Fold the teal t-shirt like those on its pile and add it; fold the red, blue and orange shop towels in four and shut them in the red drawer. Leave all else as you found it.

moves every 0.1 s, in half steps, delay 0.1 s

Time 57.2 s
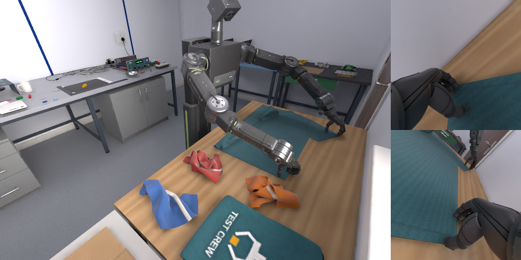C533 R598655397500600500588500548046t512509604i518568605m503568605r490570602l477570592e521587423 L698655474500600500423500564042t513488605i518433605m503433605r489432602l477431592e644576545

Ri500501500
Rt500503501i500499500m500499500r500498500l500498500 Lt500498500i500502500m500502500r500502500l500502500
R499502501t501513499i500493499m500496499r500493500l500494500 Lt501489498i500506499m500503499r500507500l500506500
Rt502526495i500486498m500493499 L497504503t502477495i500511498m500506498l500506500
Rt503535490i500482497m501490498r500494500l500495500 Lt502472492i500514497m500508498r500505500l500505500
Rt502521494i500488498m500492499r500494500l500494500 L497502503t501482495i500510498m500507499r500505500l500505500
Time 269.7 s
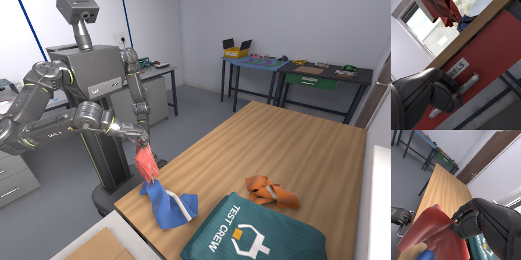C533 R449602385516598507589483542000t514538602i518550605m503548604r489544602l477546592e350582371 L458684420552574457443567547012t513471602i517447604m504444604r490442602l477441592e413627513

Lt499503502m499502501l500505500
Lt499508502i500500502m500503501
Lt501493498i500503500m500502500
Lt503475490i500512496m501506498
Lt500497500i500502500m500501500
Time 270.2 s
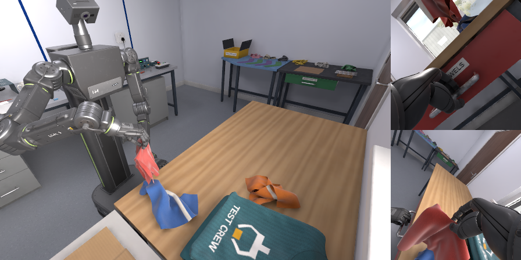C533 R449602385516598507589483542000t514538602i518550605m503548604r489544602l477546592e350582371 L458684420552574457443567547008t513470603i517450605m503448605r490448602l477447592e413627513

Lt501490496i500506498m500504499r500506500l500505500
Lt499508503i500495502m500498502r500501500l501500500
L499498503t499508502m500498501r500499500l500499500
Lt499506502i500496501m500503501r500505500l500505500
Lm500505500r500505500l500505500
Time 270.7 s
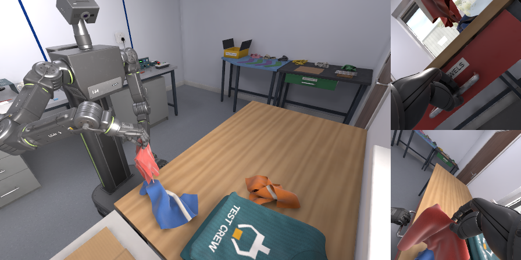C533 R449602385516598507589483542000t514538602i518550605m503548604r489544602l477546592e350582371 L458684420552574457443567547009t513471604i518450605m504450605r490450602l477448592e413627513

Li500501500m500505500r500506500l500506500
Lt500499500m500506500r500501499l501500500
Lt502482494i499508497m500504498r500504498l501502499
Lt504467485i499517493m500507496r501505498l501504499
Lt506461475i499521489m501510493r501506497l501504499
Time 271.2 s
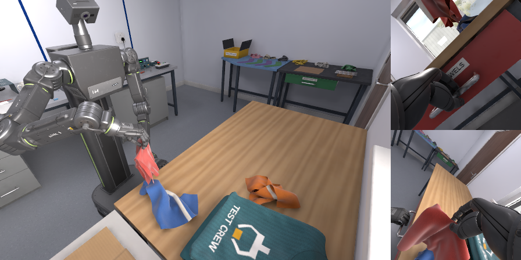C533 R449602385516598507589483542000t514538602i518550605m503548604r489544602l477546592e350582371 L458684420552574458443567548000t513467603i517454604m503457605r489454602l477451592e413627513

Lt505466477i499517491r501507497l501505499
Lt505468478l501506498
Lt505469479i499516492m502507496
Ll502507498
Lm502506497
hold
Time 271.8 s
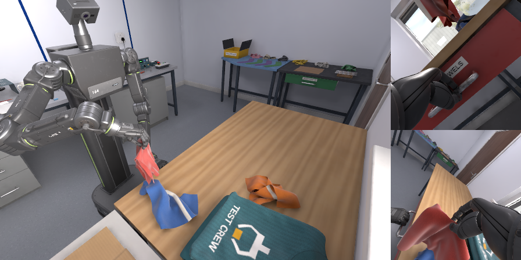C533 R449602384516598507589483542000t514538602i518550605m503548604r489544602l477546592e350581371 L458685420552574458443567548000t513463602i517457603m502460603r489457602l476451592e413627513

hold
L494492506
L491494508
L486494511
L483496515
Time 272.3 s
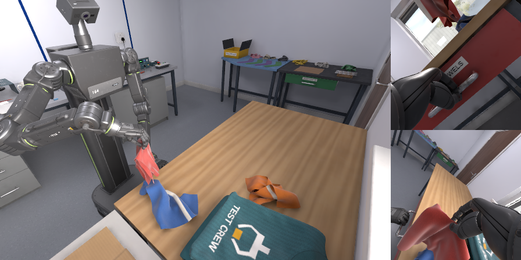C533 R449602384516598507589483542000t514538602i518550605m503548604r489544602l477546592e350581371 L457685421552574458443567548000t513463602i517457603m503460603r489457602l477451592e413627514

L480496517e499504517
L478496518e495506519
L475496520e493506523
L473494524e485506526
L467494527
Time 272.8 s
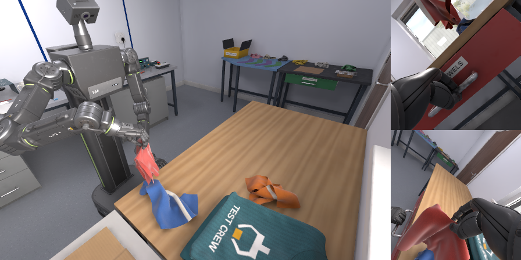C533 R449602385516598507589483542000t514538602i518550605m503548604r489544602l477546592e350582371 L454685423552574458443567548000t513463602i517457603m503460603r489457602l476450592e412628518

L463494532
L458496535
L453496538
L451496542
L448494544t504469480i499517491m501505498r501506497l502508497
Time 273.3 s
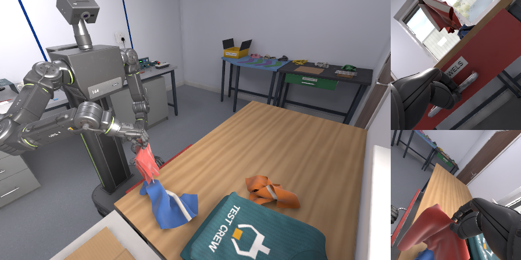C533 R449602385516598507589483542000t514538602i518550605m503548604r489544602l477546592e350582371 L446685430552574458443567548000t513463602i517456603m503460603r489457602l476450592e407630527

L446494545
L444496546
L442496548m500508495
L442496548
L442496548
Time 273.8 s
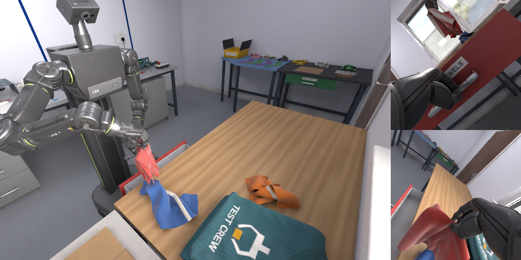C533 R449602385516598507589483542000t514538602i518550605m503548604r489544602l477546592e350582371 L435685439551574458443567548000t513463602i518457603m504461603r489457601l476451592e402630536

L444496546r501505498l503507498
L446496545
L449496543
L451496542
L455496537
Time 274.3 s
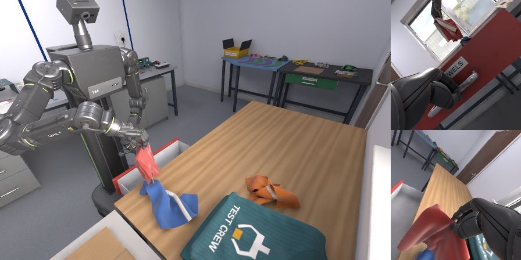C533 R449602385516598507589483542000t514538602i518550605m503548604r489544602l477546592e350582371 L425685448551574458443567548000t513463602i518457603m504461603r489457602l477451592e398629542

L458496535
L462496533
L462496530
L466496528
L467496527
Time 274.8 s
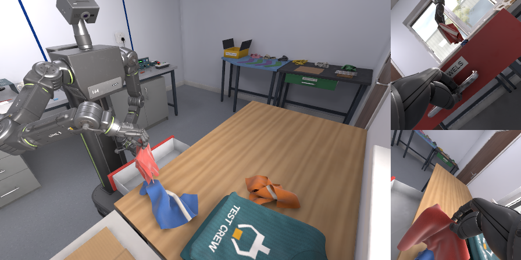C533 R449602385516598507589483542000t514538602i518550605m503548604r489544602l477546592e350582371 L417685454552574458443567548000t513463602i518457603m504461603r489457602l477451592e394628547

L471494525
L478494518
hold
L494496506
hold
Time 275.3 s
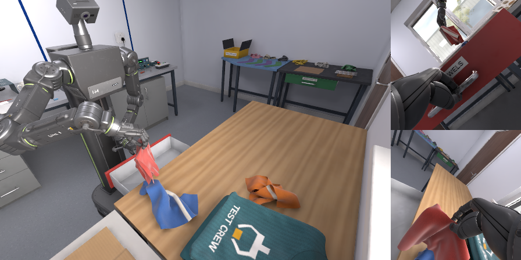C533 R449602385516598507589483542000t514538602i518550605m503548604r489544602l477546592e350582371 L412685458552574458443567548000t513463602i518457603m504461603r490457602l477451592e392627550

hold
Lt503475486i499512494m500506496r501504498l501505499
Lt501491497i500504499m500502499r500501499l500502499
Lt500501500i501500500m500499500r500499500l500499500
Li501499500r500499500
Lt500501499i500499499m500498499r500498500l500498500
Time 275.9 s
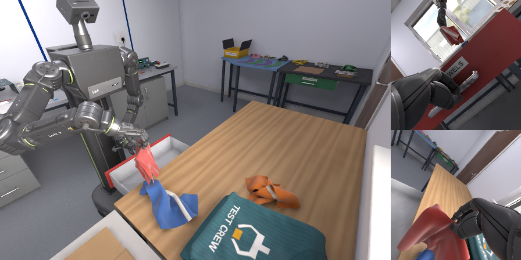C533 R449602385516598507589483542000t514538602i518550605m503548604r489544602l477546592e351582371 L412685459552574457443567548000t513465603i518456604m504460604r489456602l477449592e392627550

Lt500501500i500498500m500498500r500498500l500498500
Li500499500l500498500
Lt500501500m500499500
Lt500502500i500498500m500498500r500497499l500497500
Lt499506501i500493501m499489500r500491500l500496500
Lt499507501i500492501m499487500r500492500
Li500495501m499491501
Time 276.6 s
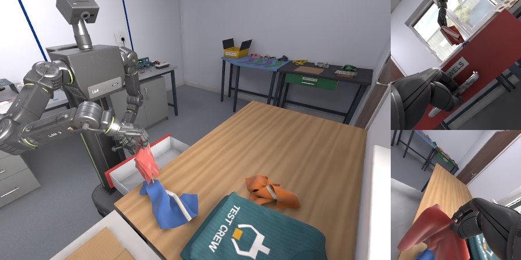C533 R449602385516598507589483542000t514538602i518550605m503548604r489544602l477546592e351582371 L412684459552574457443567547008t513470603i518449604m504451604r489448602l477444592e392627550

Lt500505501i500497501r500498500l500499499
Lt500506501i500496501m500496501r500496500l500496499
Li500496500
hold
hold
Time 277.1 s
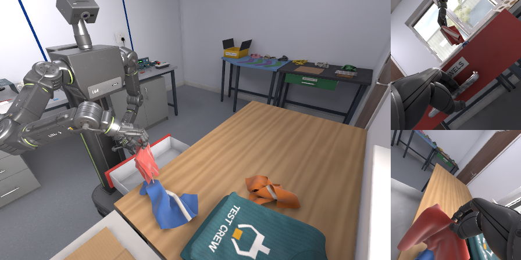C533 R449602385516598507589483542000t514538602i518550605m503548604r489544602l477546592e351582371 L412684459552574457443567547025t512479605i518442605m503441605r489442602l477439591e392627550

hold
Lt500502500i500498500m500498500r500498500l500498500
Lt500505500i500496500m500496500r500495500l500496500
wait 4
L499498503
L496492505
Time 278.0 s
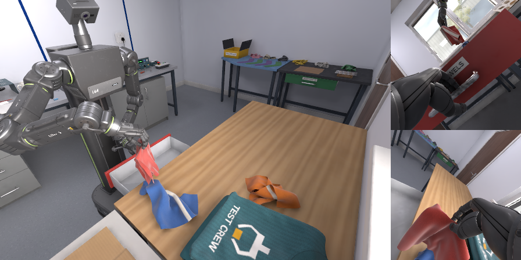C533 R449602385516598507589483542000t514538602i518550605m503548604r489544602l477546592e351582371 L412684459552574457443567547034t512484605i518438605m503438605r489437602l477435591e392627550

L491486508
L483476515
L476468522
L469458526
L469456526
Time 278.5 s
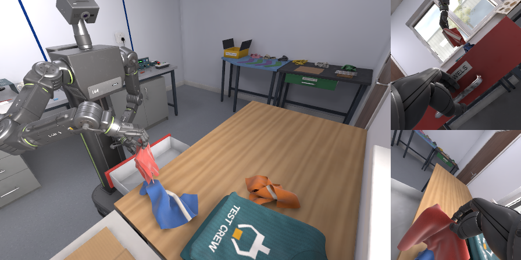C533 R449602385516598507589482542000t514538602i518550605m503548604r489544602l477546592e351582371 L408679462551575458443567548034t512484605i518438605m503438605r489437602l477435591e390626555

L477466519
hold
L496494505
hold
hold
hold
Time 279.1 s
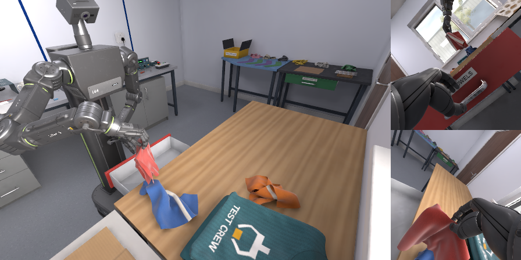C533 R449602385516598507589483542000t514538602i518550605m503548604r489544602l477546592e351582371 L405675464552574457443567547034t512484605i518438605m503438605r489437602l477435591e389624559

R494500520499496503500 L510478513i500499500m500499500l500499500
R488500538498492504500 L518458522501500502500t500501500i500498500r500499500
R485502552498488504500 L528444530m500499500
R484502554498488504500 L533440531t500502500m500499500l500499500
R487504555497488507500 L539440532500500500500
R489504554497488507500 L541442531501500502500i500499500m500499500r500499500l500498500
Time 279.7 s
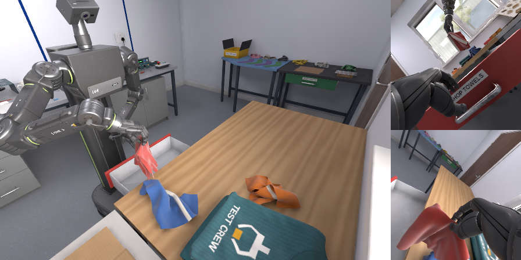C533 R446603393513599507587485548000t514538602i518550605m503548604r489544602l477546592e351582371 L410666469551575458442566548037t512485605i518436605m503436605r489436602l477434591e392620568

R493504556497488507500 L543446532m500499500
R493504556498488504500 L546450533t501501500i500499500m500498500r500498500
R495506557498488504500 L548454536500500500500m500499500
R497506556498488504500 L551456537t500501500i500499500m500499500
R500506557498488504500 L557458535502502503500t500501500
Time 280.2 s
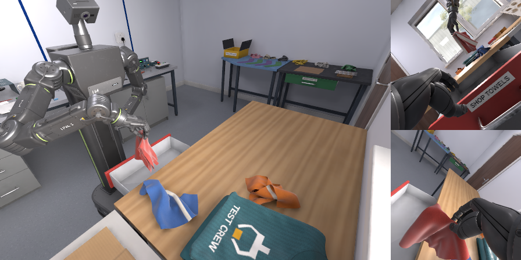C533 R445604404509599506583490556000t514538602i518550605m503548604r489544602l477546592e354584372 L420655475549577459441564549039t513486605i518435605m503434605r489434602l477433591e398614578

R503508557498490504500 L564462535506504506500t500501500i500499500l499499500
R504508559498490504500 L575464534507504507500
R505508561498490504500 L586464532507504507500t500501500i500499500m500499500r500499500
R507508564498490504500e535498507 L596464530506504506500
R508508566498490504500e537490503 L604464527506506506500t500501500i500499500l500499500
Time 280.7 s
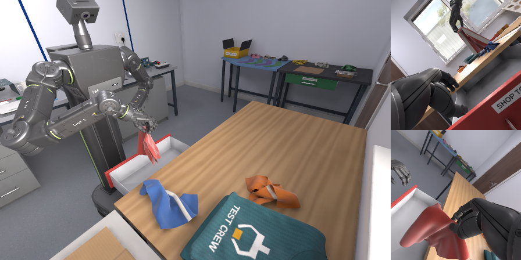C533 R446606416505600504578493562000t514538602i518550605m503548604r489544602l477546592e361585374 L435647482544581461440559553041t513488605i518434605m503434605r489433602l477432591e411606586

R510510565497490502500e539492506 L611466527509506506500
R511510564498490501500 L616468527509506506500t500501500m500499500r500499500
R512512565498490501500 L616468527509506506500
R514512564499492503500 L615470525507504507500t500501500i500499500l500499500
R516514563499490503500 L615472525507504507500
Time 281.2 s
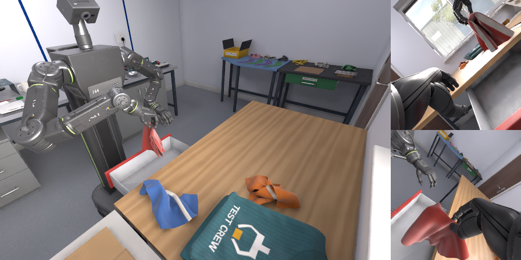C533 R448609430503600503574496568000t515538602i518550605m503548604r489544602l477546592e370586377 L459641488538585463439553559043t512489605i518433605m503432605r489432602l477431591e431592591

R517514562499490503500e550502523 L610474526507504507500t500501500m500499500r500499500
R518516559497490502500e550498523 L604476527507506507500
R518516552497492502500 L592478527507506507500
R512512538498494501500 L564484519e514474503
Le482514504
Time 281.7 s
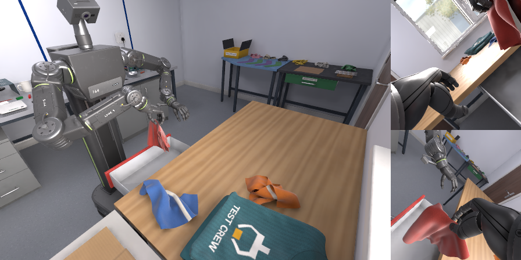C533 R452612441501600501569499572000t515538602i518550605m503548604r489544602l477546592e378586381 L480637493532589466439546564045t512489605i518432605m503432605r489431602l477430591e440580592

R499500506 Le457548503
Le443562503
Le438568499
L498498501e435570493
Le433570487
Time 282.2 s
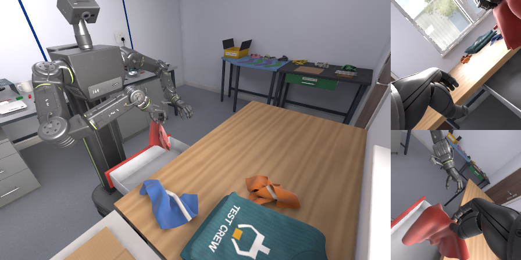C533 R453613444500600501568499573000t515538602i518550605m503548604r489544602l477546592e380587382 L484636494530589467439545565045t512489605i518432605m503432605r489431602l477430591e433587593

Le433570480
Le432570474
Le431572465
Le430572456
Le429572446
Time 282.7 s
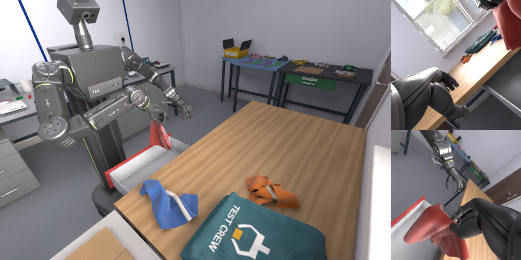C533 R453613444500600501568499573000t515538602i518550605m503548604r489544602l477546592e380587382 L484636495530589466439545565045t512489605i518432605m503432605r489431602l477430591e416604587

R499500503 L502498503502500499500i500499500l500499500e439564444
R508508516498496501500 L522494512504502502500e484532467
R517516532498494501500 L543490520507504503500e534496498
R524524542498494501500 L555490527508508505500e565462525
R527530544 L555490532505512504500e575444538
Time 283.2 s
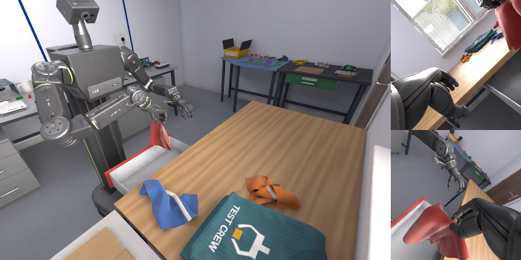C533 R455615447500600500567500574000t515537602i518550605m503548604r489544602l477546592e384588385 L488635497529590468439543567046t512489605i518431605m503432605r489431602l477429591e414609582

R525536544 L549488533505514504500e573432542
R523542540499498498500 L545488531504514502500e571428538
R522550538 L541488529504514502500
R523558537501496497500 L541490529506512501500
R525564536 L539490528507512503500
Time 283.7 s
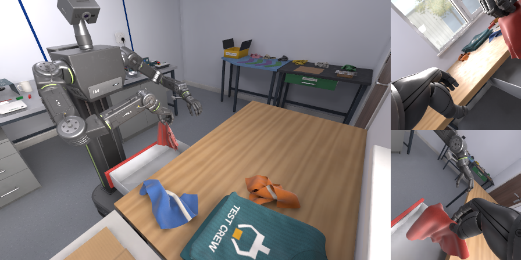C533 R460622455499600500565501576000t515537602i518550605m503548604r489544602l477546592e389591391 L498634503523592468445539573046t512489605i518431605m503432605r489431602l477429591e426597589

R525566536 L534492528505514504500
R524570535500498500500 L529494527505514504500
R522566531 L525494525504512502500e535452504
R514546522 L515494517503508501500
hold
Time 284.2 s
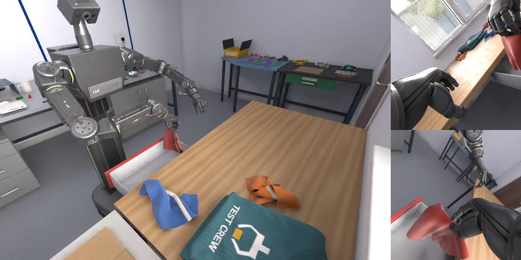C533 R466637463499600500564500577000t515537602i518550605m503548604r489544602l477546592e393597400 L505633508518594470451535580046t512489605i518431605m503432605r489431602l477429591e437583592

hold
hold
L497498499
hold
hold
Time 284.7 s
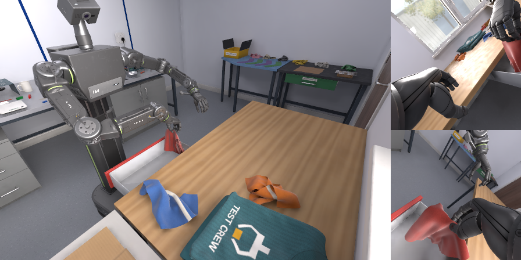C533 R467640464500600500564500577000t515537602i518550605m503548604r489544602l477546592e393598402 L506632510517594470453535581046t512489605i518431605m503432605r489431602l477429591e438581593

hold
R498498497 L495498496
R497498495
hold
hold
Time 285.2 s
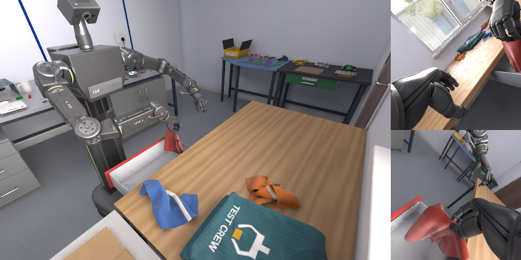C533 R467640464500600500564500577000t515537602i518550605m503548604r489544602l477546592e393598402 L506633509517594470453534581046t512489605i518431605m503432605r489431602l477429591e438581592

hold
hold
hold
hold
hold
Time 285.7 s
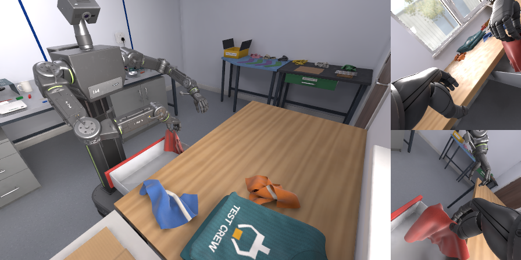C533 R467640463500600500564500577000t515537602i518550605m503548604r489544602l477546592e393598401 L506633509517594470453535581046t512489605i518431605m503432605r489431602l477429591e438581592

hold
hold
hold
hold
hold
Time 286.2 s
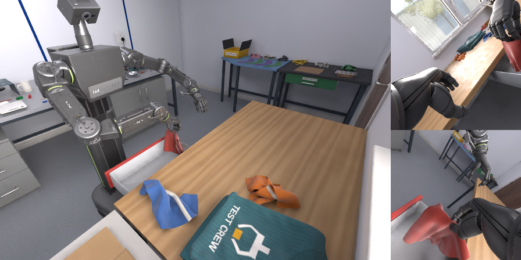C533 R467640463500600500564500577000t515537602i518550605m503548604r489544602l477546592e393598401 L506633509517594470453535581046t512489605i518431605m503432605r489431602l477429591e438581592

hold
hold
hold
hold
R497500499502500499500
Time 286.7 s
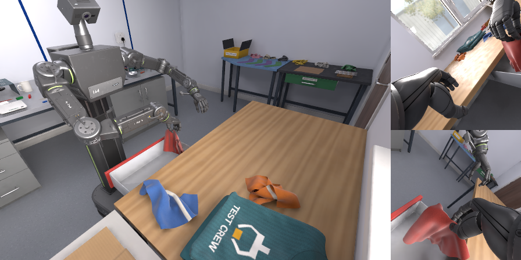C533 R467640463500600500564500577000t515537602i518550605m503548604r489544602l477546592e393598401 L506633509517594470453535581046t512489605i518431605m503432605r489431602l477429591e438581592

R496502498509500492500
R495506496517500485500
R492508495523500481500 L496496500
R491512494524500478500
R491514494525500480500
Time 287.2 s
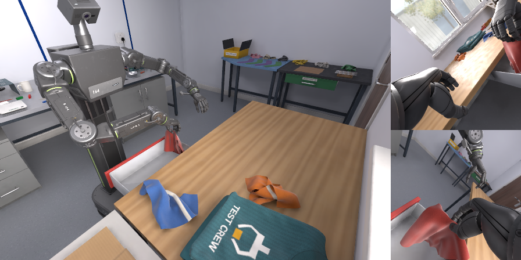C533 R467641463509599511563485576000t515538602i518550605m503548604r489544602l477546592e387602399 L506632509517594470453535581046t512489605i518431605m503432605r489431602l477429591e438581593

R491516494525500480500
R490516492527500479500
R491518489526500477500
R488520489526500477500
R490520487525500480500 L497498499
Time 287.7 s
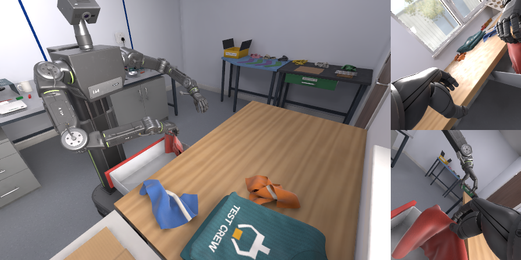C533 R466644462523593528559464572000t515538602i518550605m503548604r489544602l477546592e379607398 L506632509517594470453535581046t512489605i518431605m503432605r489431602l477429591e438581593

R486522485520500483500
R483522480516500488500
R477526474511500491500
R472526470509502492500
R469528465509502492500
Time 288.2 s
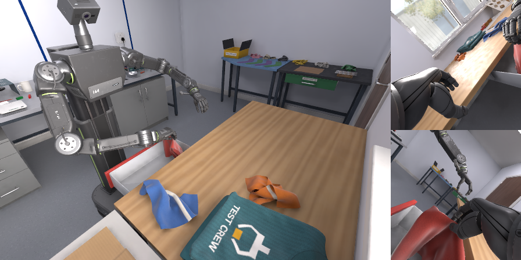C533 R463649459532586539555449567000t515538602i518550605m503548604r489544602l477546592e370612399 L506632509517594470453535581046t512489605i518431605m503432605r489431602l477429591e438581593

R468530463509500492500
R469532465
R471534469504500495500
R474534469
R474536469502500499500
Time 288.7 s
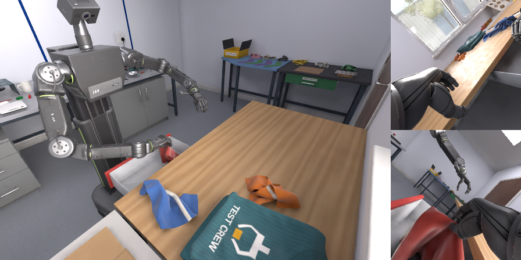C533 R457656452536583543553444564000t515538602i518550605m503548604r489544602l477546592e361616401 L506632509517594470453535581046t512489605i518431605m503432605r489431602l477429591e438581593

R472540470502500499500
R475538471
R480528479
Re497498499
hold
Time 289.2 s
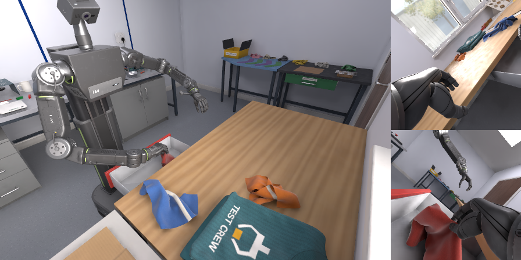C533 R453663446536582544552443563000t515538602i518550605m503548604r489544602l477546592e357619403 L506632509517594470453535581046t512489605i518431605m503432605r489431602l477429591e438581593

hold
hold
hold
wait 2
R504470507498500501500
R511442514497500502500
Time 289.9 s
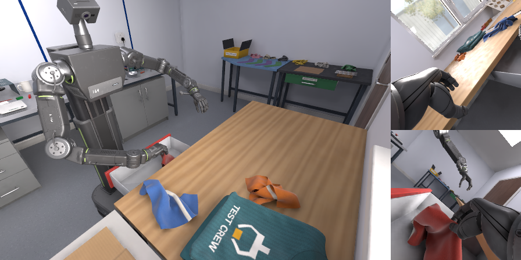C533 R452664446536582544552443563000t515538602i518550605m503548604r489544602l477546592e357618402 L506632509517594470453535581046t512489605i518431605m503432605r489431602l477429591e438581592

R516422523495500503500
R519418526494500506500
R522420528494500506500
R523424530494500506500e543462466
R526430534493500504500e548464475
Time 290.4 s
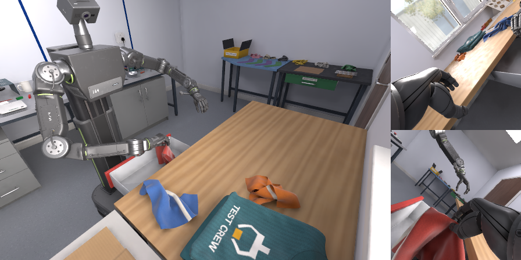C533 R457648451533585540555448565000t515538602i518550605m503548604r489544602l477546592e362611394 L506632509517594470453535581046t512489605i518431605m503432605r489431602l477429591e438581592

R527436535495500503500e552468484
R529442539495500503500
R530448540496500505500
R534454543496500505500
R536458546496498505500
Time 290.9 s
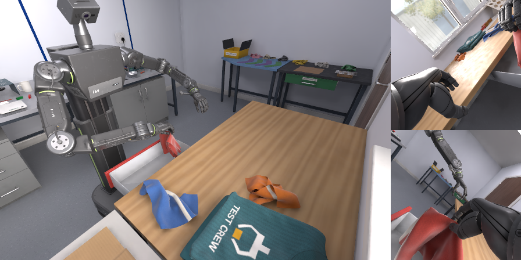C533 R462637458531588537556452567000t515538602i518550605m503548604r489544602l477546592e371606392 L506632509517594470453535581046t512489605i518431605m503432605r489431602l477429591e438581592

R541462550
R544464555497500502500
R546468559497500502500
R547472560
R546476559496500500500
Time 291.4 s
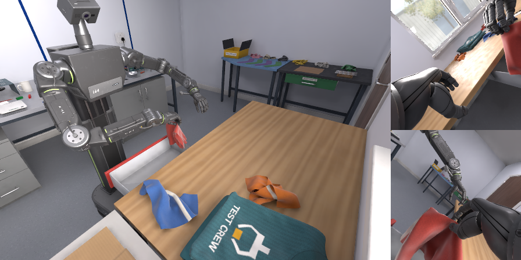C533 R473629470527590535557456569000t515538602i518550605m503548604r489544602l477546592e387603401 L506632509517594470453534581046t512489605i518431605m503432605r489431602l477429591e438581593

R543484558
R543494554496502500500
R542506552
R539520551
R537530548
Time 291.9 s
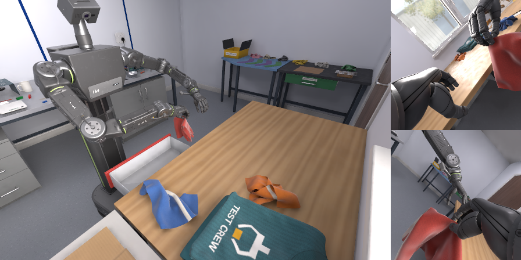C533 R482627481526591532558458570000t515538602i518550605m503548604r489544602l477546592e396601409 L506632509517594470453534581046t512489605i518431605m503432605r489431602l477429591e438581593

R530538540e530494548
R521542530502500499500e526490534
R510546513504500495500e512494516
R498550497507500493500e498506504
R487554487509502492500e481522500
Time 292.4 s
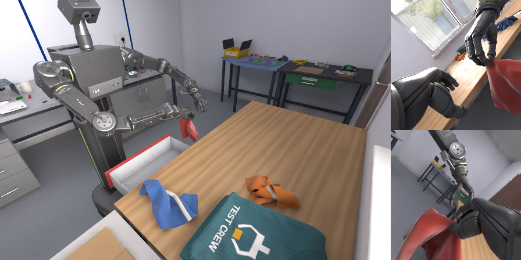C533 R488635489527590533557457570000t515538602i518550605m503548604r489544602l477546592e401600418 L506632509517594470453535581046t512489605i518431605m503432605r489431602l477429591e438581593

R481556481511502491500
R478554476511500491500
R476550473511500491500
R473542472511500491500
R471534469509500492500
